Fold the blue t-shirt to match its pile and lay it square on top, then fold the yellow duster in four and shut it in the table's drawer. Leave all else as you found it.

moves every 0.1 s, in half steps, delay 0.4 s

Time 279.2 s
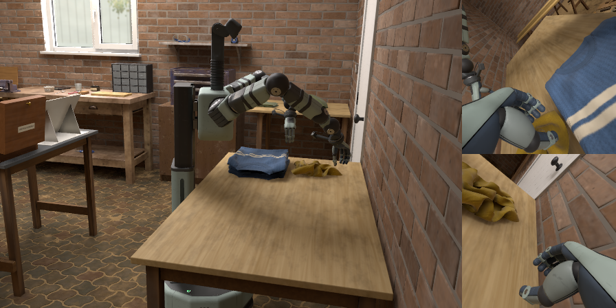C515 R622630695500600500574500567036t512515604i518564605m503564605r490564602e546542663 L576623774500600501506499600034t512484604i518437605m503437605r489437602e541553852

R507502538500506500500t500499500m500501500r500501500 L548506524498482500500t500501500r500499500
R508504542500506500500 L552510524500482500500
R509504547500506500500i500501500 L554512525500482498500i500499500m500499500
R509506549 L556512525500482498500
R509506549500502498500 L558514525500482500500t500501500
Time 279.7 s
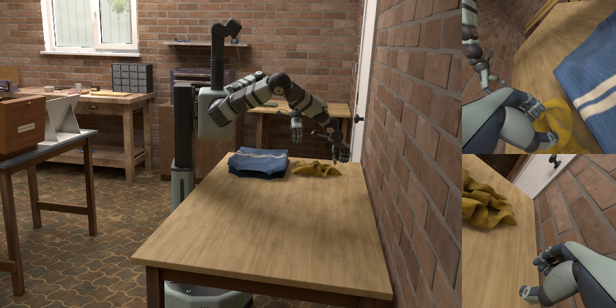C515 R624630703500600500577500563036t512515604i518564605m503564605r490564602e549542667 L587624779500600500493500600036t512485604i518436605m503436606r489436602e541554852

R511506549500502498500 L559514522500482500500
R511510549t500499500m500501500r500501500 L557516521500482498500r500499500
R511512551 L555520519500484498500e523526478
R509514549i500501500 L555520519500484500500i500499500m500499500e526528472
R509514547 L550522516500486500500e524526472
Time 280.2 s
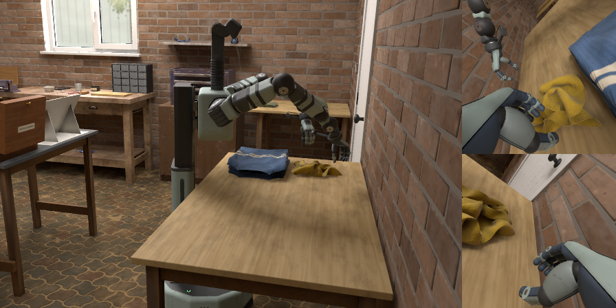C515 R627632715500600500580500560037t512514604i518564605m503564605r489565602e554543676 L603628786500600500476500597037t512486604i518436605m503435606r489435602e545556849

R510514543 L546524513500486498500
R509514540 L542524512500488498500
R509514536 L539520510500490498500t500501500
R507514528 L531518508500492500500
R506510522 L524514505500494500500
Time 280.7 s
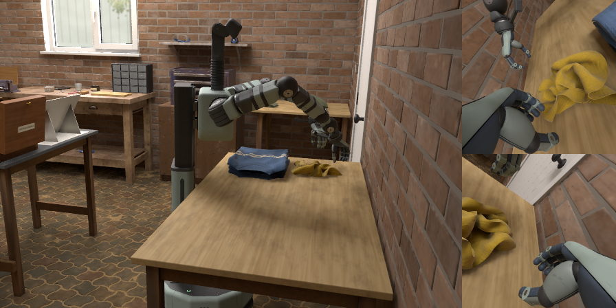C515 R631636729500600500580500560039t512514604i518565605m503565605r489566602e558546685 L618634791500600500462500593038t512486604i518435605m503435606r489434602e550562843

R502504513 L512506502
hold
hold
R496498499
hold
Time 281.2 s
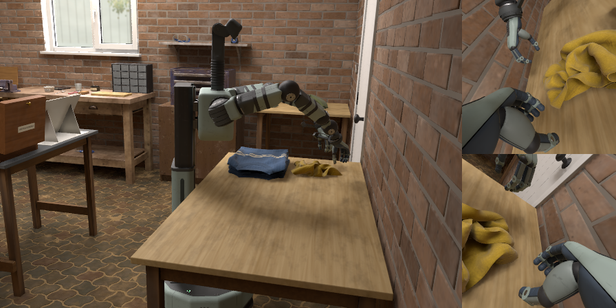C515 R634640737500600500580500560039t512513604i518565605m503565605r489566602e562551693 L627640793500600500455500589039t512487604i518435605m503434606r489434602e555567836

hold
R498500498
R499500496 L496498497
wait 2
L498498500
hold
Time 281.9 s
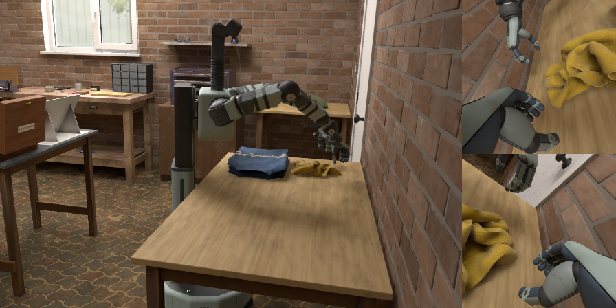C515 R634640737500600500580500560039t512513604i518565605m503565605r489566602e562551693 L628640793500600500455500589039t512487604i518435605m503434606r489434602e555568836

Rt500499500i499502500
Rt500494501i498507501m500491496r500495498
Rt500486501i497515501m501478483r501481490
Rt500480499i496519499m501473467r501471473
Rt501483498i497515498m501483468r502475463
Ri498508498m501493479r501488466
Rt500495499i499503499m501498491
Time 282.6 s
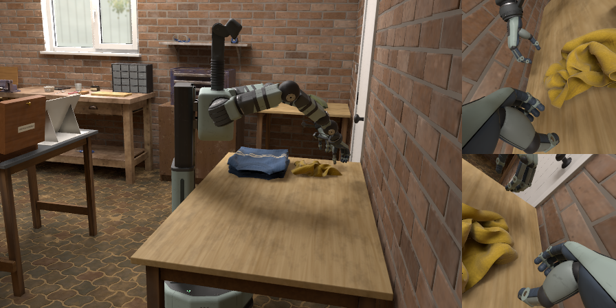C515 R634640737500600500580500560042t512510605i517570606m504559603r490562601e562552693 L628640793500600500455500589039t512487604i518435605m503434606r489434602e555568836

Rm500499495
Rm500500496
R494496501t500501500i500499500
R489494506 L499498496500498500500
R484494509502498500500t500503501i500498501 L499500494500496500500r500499500
